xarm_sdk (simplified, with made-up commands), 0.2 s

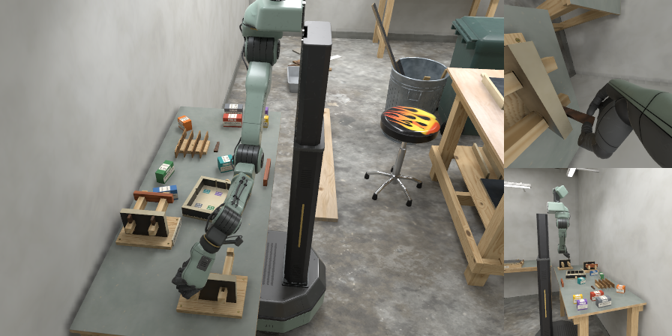R 261 692 154, 70 -17 -70, -3 96 -26, 6, tips 22 37 129, 25 72 131, 8 53 80, -13 50 71. Base. Camera -60 1459 1237, 10 -78 -62, -99 -12 0
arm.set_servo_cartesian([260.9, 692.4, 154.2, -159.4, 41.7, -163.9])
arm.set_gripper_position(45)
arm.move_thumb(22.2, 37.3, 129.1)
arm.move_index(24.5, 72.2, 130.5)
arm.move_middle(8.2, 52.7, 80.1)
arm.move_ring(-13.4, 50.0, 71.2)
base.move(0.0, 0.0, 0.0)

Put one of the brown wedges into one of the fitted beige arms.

arm.set_servo_cartesian([253.8, 692.4, 157.3, -156.3, 48.1, -161.7])
arm.set_gripper_position(0)
arm.move_thumb(22.3, 40.2, 128.3)
arm.move_index(25.1, 68.3, 128.5)
arm.move_middle(8.2, 52.7, 80.2)
arm.move_ring(-13.5, 50.3, 71.2)
